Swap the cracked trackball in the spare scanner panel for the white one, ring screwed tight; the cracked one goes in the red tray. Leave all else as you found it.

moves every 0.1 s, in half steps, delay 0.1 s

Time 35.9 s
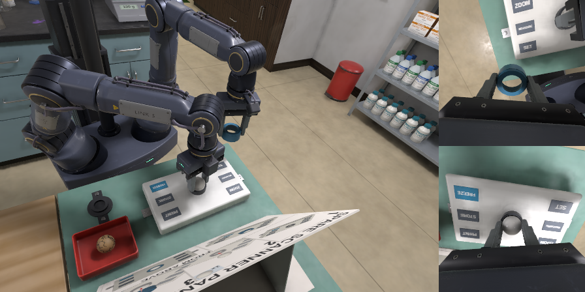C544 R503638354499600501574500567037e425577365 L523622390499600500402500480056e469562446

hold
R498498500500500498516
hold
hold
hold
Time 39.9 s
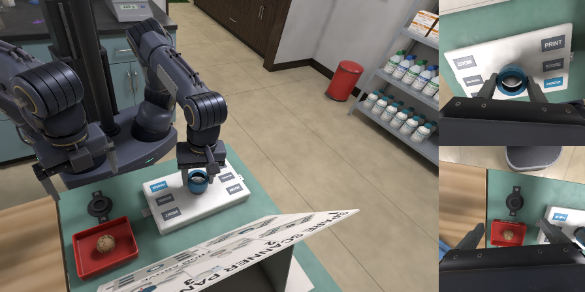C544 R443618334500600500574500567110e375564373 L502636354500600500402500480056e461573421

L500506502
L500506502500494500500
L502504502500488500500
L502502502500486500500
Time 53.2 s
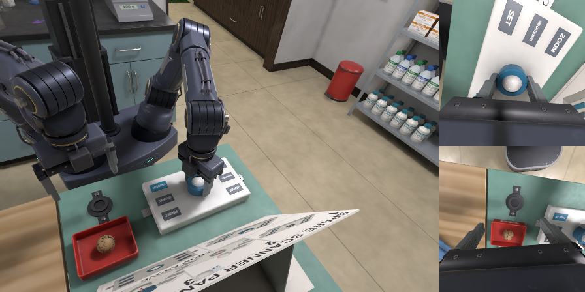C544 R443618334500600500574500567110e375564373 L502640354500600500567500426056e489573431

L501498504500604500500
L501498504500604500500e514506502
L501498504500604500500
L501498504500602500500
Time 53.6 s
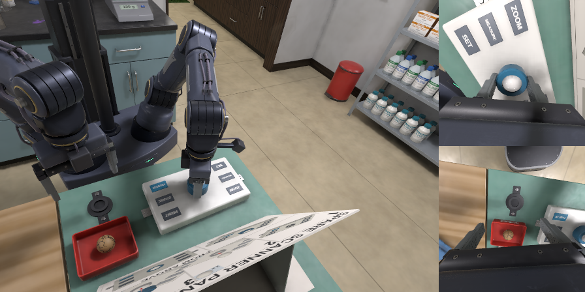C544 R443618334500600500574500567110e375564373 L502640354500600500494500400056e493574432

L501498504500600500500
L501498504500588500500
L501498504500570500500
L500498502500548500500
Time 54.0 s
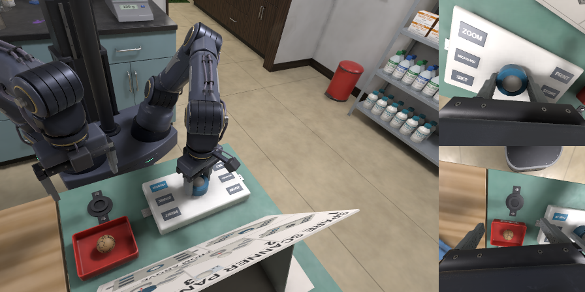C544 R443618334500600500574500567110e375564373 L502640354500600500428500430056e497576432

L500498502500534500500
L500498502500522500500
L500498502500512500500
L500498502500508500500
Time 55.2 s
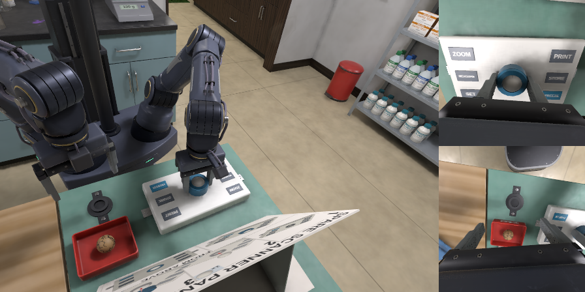C544 R443618334500600500574500567110e375564373 L502640354500600500409500458056e499577432

L500498502500506500500
hold
L500498502500500500500
hold
hold
hold
hold
L500498502500500500516
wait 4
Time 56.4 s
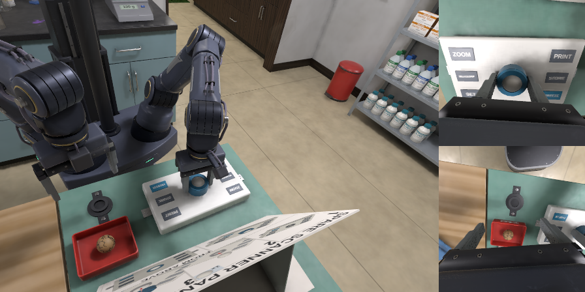C544 R443618334500600500574500567110e375564373 L502640354500600500409500458066e499577432

hold
L498496502500500500538
L498482502
L498464502
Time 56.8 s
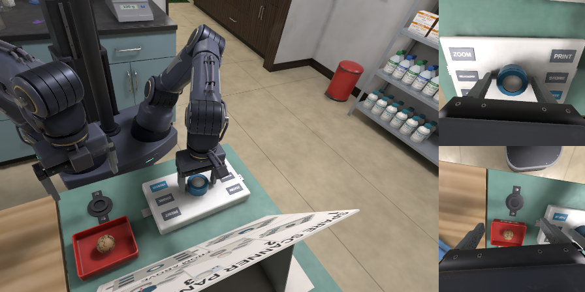C544 R443618334500600500574500567110e375564373 L503640354500600500409500458086e499577432

L499442504
L500426512
L505418532
L512422553
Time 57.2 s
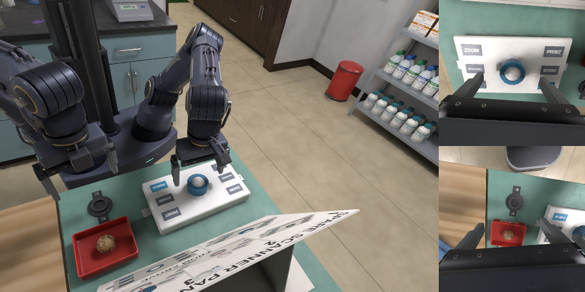C544 R443618334500600500574500567110e375564373 L503629355500600500409500458110e498576433

L514436565
L514454565
L512466557
L509472545
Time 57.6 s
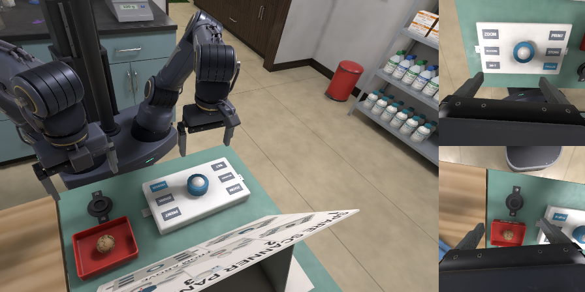C544 R443618334500600500574500567110e375564373 L505615367500600500409500458110e497571444

L505480534
L503488522
L501494510
hold
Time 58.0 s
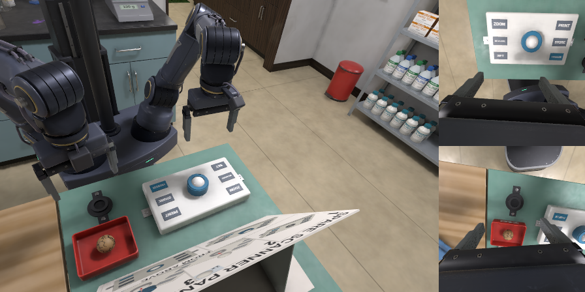C544 R443618334500600500574500567110e375564373 L507610375500600500409500458110e496569451

hold
hold
hold
hold
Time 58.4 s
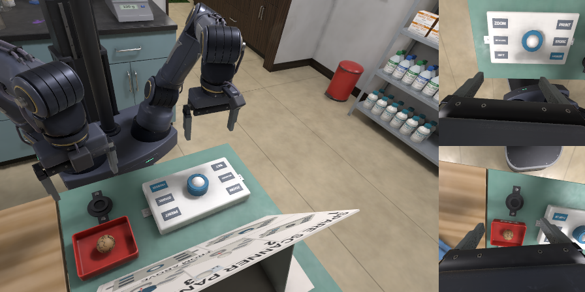C544 R443618334500600500574500567110e375564373 L507610375500600500409500458110e496569451

hold
hold
hold
hold
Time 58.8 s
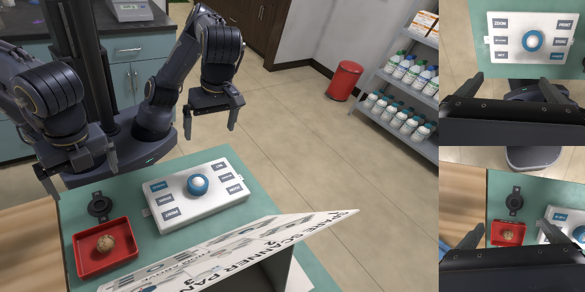C544 R443618334500600500574500567110e375564373 L507610375500600500409500458110e496569450

done
